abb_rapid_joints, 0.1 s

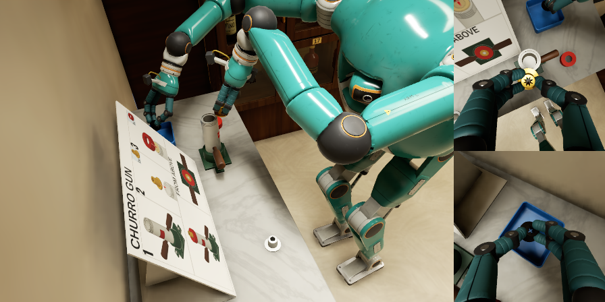R joints 94 72 -68 90 80 -49 108, 686 -234 83, 55 27 -79, 44 -90 0, 8, tips 0 -12 145, 12 13 146, -12 14 146. L joints 108 34 -51 101 -110 97 -39, 521 -61 195, 36 -23 -90, -55 -84 -1, 12, tips 0 15 145, 12 -14 146, -12 -14 146. Torso joints 395. Base. Camera 733 627 711, -21 -69 -69, -93 37 -9
T_ROB_R: MoveAbsJ [94.4,71.9,-68.4,90.0,79.8,-48.9,108.2], vmax, fine, tool0;
T_ROB_R: g_MoveTo 8.4;
T_ROB_R: Set_thumb [0.0,-12.2,144.5];
T_ROB_R: Set_index [11.5,12.6,145.7];
T_ROB_R: Set_middle [-11.5,14.1,146.1];
T_ROB_L: MoveAbsJ [108.4,33.8,-50.7,100.5,-109.9,97.5,-39.2], vmax, fine, tool0;
T_ROB_L: g_MoveTo 11.9;
T_ROB_L: Set_thumb [0.0,15.1,144.8];
T_ROB_L: Set_index [11.5,-14.0,145.8];
T_ROB_L: Set_middle [-11.5,-13.8,145.5];
Set_torso [394.8];
Set_base [0.0,0.0,0.0];

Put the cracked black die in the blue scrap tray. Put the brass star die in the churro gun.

T_ROB_R: MoveAbsJ [92.2,69.7,-68.8,87.7,78.1,-46.6,107.8], vmax, fine, tool0;
T_ROB_R: g_MoveTo 0.0;
T_ROB_R: Set_thumb [0.0,-4.6,141.4];
T_ROB_R: Set_index [11.5,7.8,144.4];
T_ROB_R: Set_middle [-11.5,5.6,143.2];
T_ROB_L: MoveAbsJ [108.3,32.5,-53.1,99.1,-115.6,94.0,-39.5], vmax, fine, tool0;
T_ROB_L: g_MoveTo 0.0;
T_ROB_L: Set_thumb [0.0,7.5,142.3];
T_ROB_L: Set_index [11.5,-6.5,143.0];
T_ROB_L: Set_middle [-11.5,-7.3,142.9];
